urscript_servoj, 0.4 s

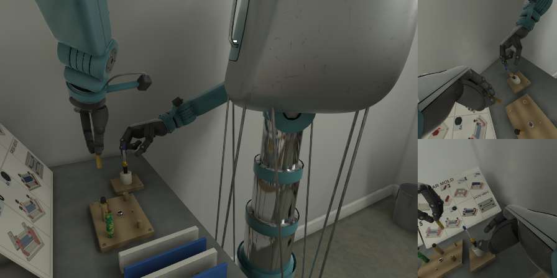R joints 3 11 -30 70 106 -19 -30, 396 -9 881, 5 89 -46, 100 -6 0, 12, tips 15 27 124, 15 66 125, 6 44 74. L joints 69 46 -110 103 38 -26 37, 409 141 952, 0 -1 -100, -65 76 -1, 1, tips 15 -38 124, 24 -54 125, 6 -54 125. Torso joints 494. Base. Camera 136 626 1157, 7 -94 -33, -100 -9 3
servoj([0.0485, 0.1909, -0.5257, 1.2191, 1.8482, -0.3360, -0.5256]) # right
rq_move(222) # right
set_thumb([0.015, 0.027, 0.124]) # right
set_index([0.015, 0.066, 0.125]) # right
set_middle([0.006, 0.044, 0.074]) # right
servoj([1.2005, 0.7988, -1.9173, 1.7968, 0.6683, -0.4598, 0.6510]) # left
rq_move(254) # left
set_thumb([0.015, -0.038, 0.124]) # left
set_index([0.024, -0.054, 0.125]) # left
set_middle([0.006, -0.054, 0.125]) # left
set_torso([0.494])
set_base([0.000, 0.000, 0.0000])

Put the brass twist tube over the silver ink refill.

servoj([0.0485, 0.1931, -0.5289, 1.2227, 1.8459, -0.3327, -0.5203]) # right
set_thumb([0.015, 0.027, 0.125]) # right
set_index([0.015, 0.067, 0.126]) # right
set_middle([0.006, 0.043, 0.074]) # right
servoj([1.1921, 0.6535, -1.8254, 1.8684, 0.6253, -0.6734, 0.7747]) # left
rq_move(255) # left
set_thumb([0.016, -0.042, 0.123]) # left
set_index([0.024, -0.051, 0.124]) # left
set_middle([0.006, -0.051, 0.124]) # left
